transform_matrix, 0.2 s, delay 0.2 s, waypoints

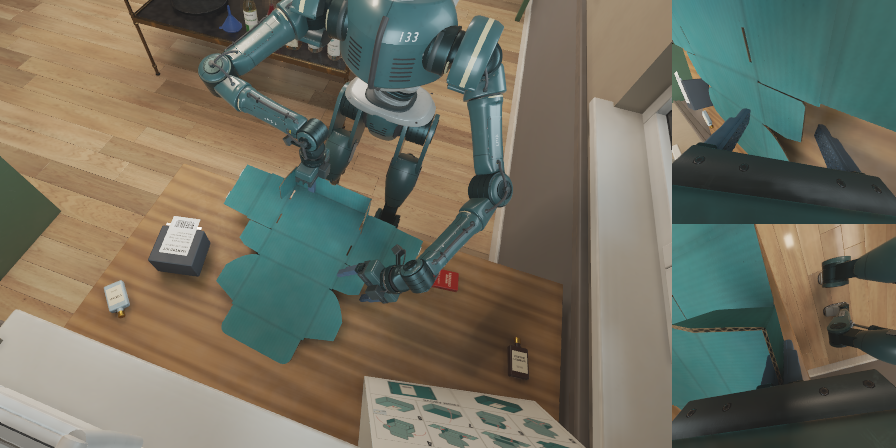R 367 -59 853, 1 0 -100, -100 -1 -1, 3. L 562 169 791, 14 -64 -75, 11 77 -63, 90. Base. Camera 919 253 1722, -47 -19 -86, -45 89 4
right matrix: 0.013 -1.000 0.012 0.367 -1.000 -0.013 -0.003 -0.059 0.003 -0.012 -1.000 0.853; gripper: 0.003
left matrix: -0.985 0.108 0.137 0.562 -0.005 0.767 -0.642 0.169 -0.174 -0.633 -0.754 0.791; gripper: 0.090
base: 0.000 0.000 0.000

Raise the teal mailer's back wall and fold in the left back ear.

right matrix: 0.014 -1.000 0.012 0.367 -1.000 -0.014 -0.002 -0.059 0.002 -0.012 -1.000 0.830; gripper: 0.000
left matrix: -0.985 0.108 0.137 0.562 -0.004 0.773 -0.634 0.139 -0.174 -0.625 -0.761 0.790
base: 0.000 -0.001 0.000
